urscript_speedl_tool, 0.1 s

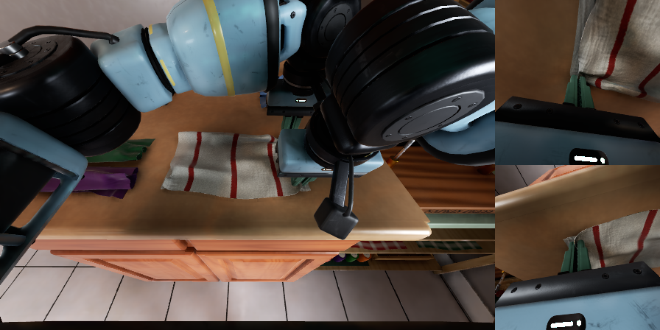R 94 241 179, -1 95 31, -100 -1 0, 4. L 92 242 304, 0 99 10, -100 0 2, 4. Base. Head 0 49. Camera 1157, 0 75 66, 100 0 0

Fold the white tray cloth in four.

speedl(in_tool([0.003, -0.003, 0.000, -0.04, 0.00, -0.03]), a=5) # right
rq_move(247) # right
speedl(in_tool([0.004, -0.001, -0.005, 0.00, 0.00, 0.00]), a=5) # left
rq_move(246) # left
set_base([0.000, 0.000, 0.00])
set_head([0.00, 0.00])
